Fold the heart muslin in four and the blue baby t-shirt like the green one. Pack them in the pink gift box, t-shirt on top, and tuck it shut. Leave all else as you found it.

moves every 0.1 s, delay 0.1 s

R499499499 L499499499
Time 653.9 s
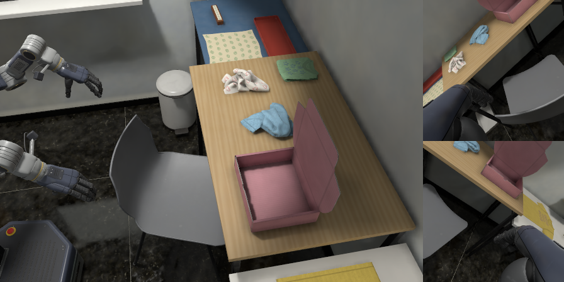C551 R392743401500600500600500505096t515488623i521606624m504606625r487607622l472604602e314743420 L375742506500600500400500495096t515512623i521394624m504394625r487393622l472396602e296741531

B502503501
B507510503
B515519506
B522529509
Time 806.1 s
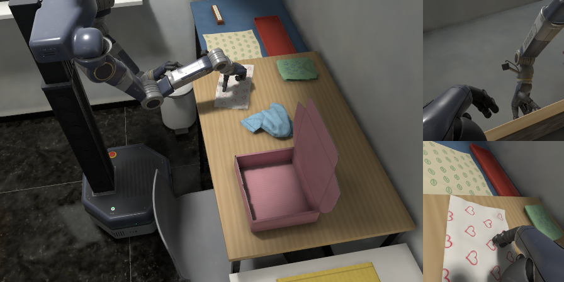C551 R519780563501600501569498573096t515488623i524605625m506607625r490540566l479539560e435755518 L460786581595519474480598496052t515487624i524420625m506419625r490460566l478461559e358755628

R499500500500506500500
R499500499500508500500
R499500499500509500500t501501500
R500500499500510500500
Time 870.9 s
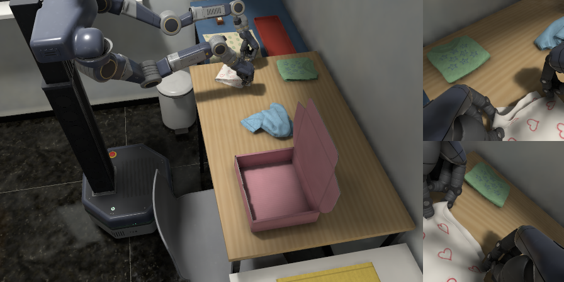C551 R531775559501600497600499508000t515557616i523551624m505542618r490542557l478541552e432744537 L534773592470587460405479525000t518459624i522445623m506464572r490460566l479460559e450727601

R505500496t499458508i500522501m500528508r500499504l501499504
R503499496t499480501i499512500m501513501r500500502
R502499496t500494500i500504500m501505500r500500502l500500502
R502499497t500501500r500500502
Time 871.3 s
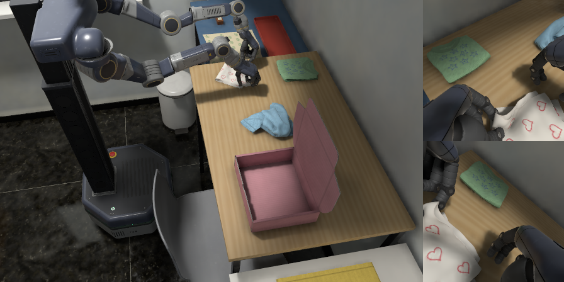C551 R534775557501600497600499508041t515518624i524575625m505573625r490540563l478539557e434743537 L534773592470587460405479525000t518459624i522445623m506464572r490460566l479460559e450727601

R501498498i500499500r500500502
R500497499r500500502l501500502
R500497499
hold
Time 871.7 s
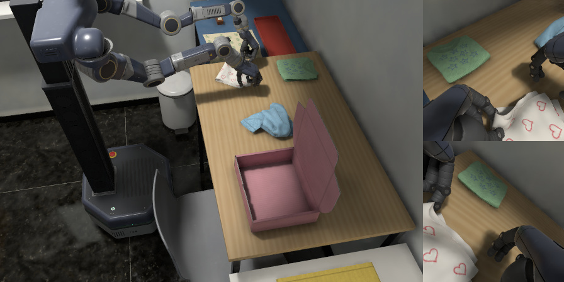C551 R535774557501600497600499508041t515518624i524575625m506575625r490540565l478539558e435743537 L534773592470587460405479525000t518459624i522445623m506464572r490460566l479460559e450727601

hold
R499499500500497502500
R498499502499494504500
R498499503498492506500
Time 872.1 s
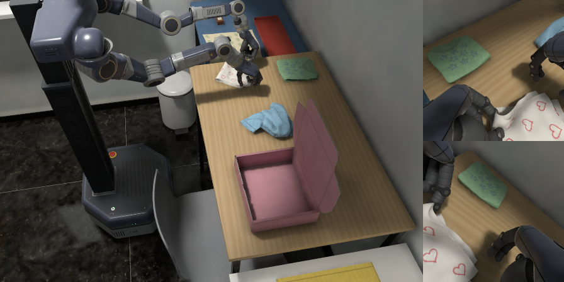C551 R535774557500600497599501510041t515519624i524575625m506575625r490540566l479539560e436742537 L534773592470587460405479525000t518459624i522445623m506464572r490460566l479460559e450727601

R499499503497490508500
R499499504498489509500
R498500504498489509500
R497503503498490507500
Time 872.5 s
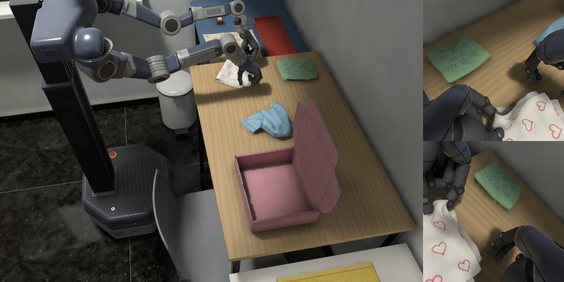C551 R535774558489599492596512524041t515519624i524575625m506575625r490540566l479539560e441737537 L534773592470587460405479525000t518459624i522445623m506464572r490460566l479460559e450727601

R496505503499493505500
R496505501499497503500
R497504501500499501500
R499505500
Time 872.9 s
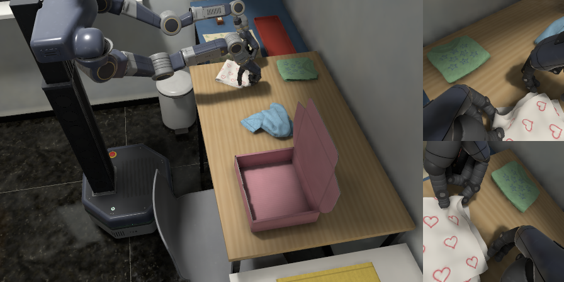C551 R533776560482598488592521533041t515519624i524575625m506575625r490540566l479539560e445734537 L534773592470587460405479525000t518459624i522445623m506464572r490460566l479460559e450727601

R499505499
R498503498 L498499498499500500500
R496500497 L498499497498500500500
R495500496 L498500497497500501500
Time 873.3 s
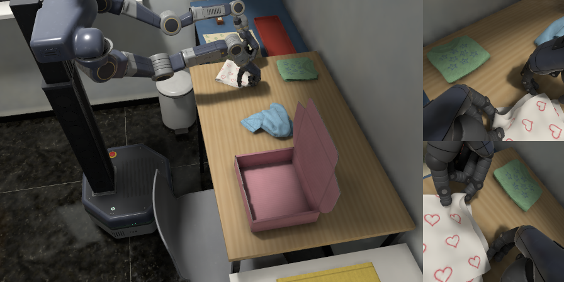C551 R533778560482598488592521534041t515519624i524575625m506575625r490540566l479539560e445735536 L534773592470586459405479525000t518459624i522445623m506464572r490460566l479460559e450727601

R494500496 L497500497496500501500
R493500495 L497499496496501501500
R493500495i500501500 L497500496496501501500
R494500495 L498499496495500501500
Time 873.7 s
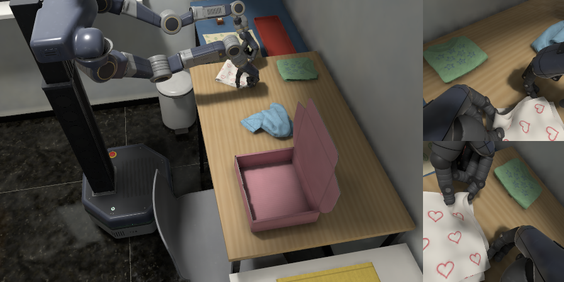C551 R531778558482598488592521534041t515519624i524575625m506575625r490540566l479539560e443737536 L533773590469583455406479527000t518459624i522445623m506464572r490460566l479460559e450726602

R494500495 L497500496496500501500
R494500496e496500502 L498499497498500501500
R494500498 L498499498
R496500498
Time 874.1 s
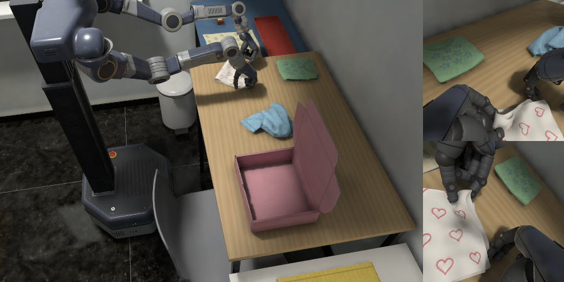C551 R529778556482598488592521534042t515519624i524576625m506575625r490540566l479539560e441739537 L533773589467580450406479528000t518459624i522445623m506464572r490460566l479460559e451724603

R497500498
R498500499
Ri500499500
hold
hold
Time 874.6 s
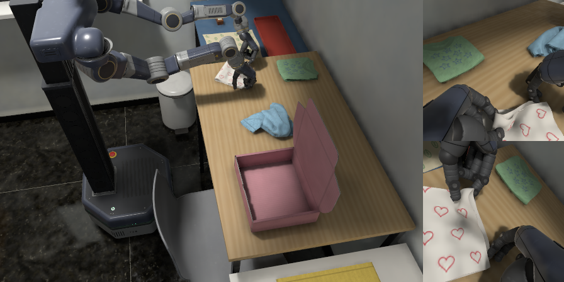C551 R528778556482598488592521534041t515519624i524575625m506575625r490540566l479539560e440739537 L533773589467580450406479528000t518459624i522445623m506464572r490460566l479460559e451724603

Lt497520501i499486503
Lt497522501i499487503
Li499486503
Li500491501
hold
